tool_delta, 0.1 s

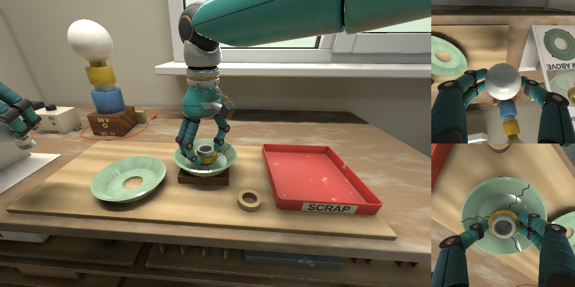R -22 214 345, 1 100 0, -77 0 -64, 45, tips 0 -31 145, 12 30 146, -12 31 146. L -348 115 272, -11 91 39, -98 -16 10, 51, tips 0 35 145, 12 -33 146, -12 -33 146. Base. Head 9 29. Camera 278, 0 49 87, 100 0 0

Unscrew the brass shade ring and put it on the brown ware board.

R499501500500500444486t500519495i500485496m500484496 L501500500500500500485t500482495i500515496m500515497 B500500500 E501500
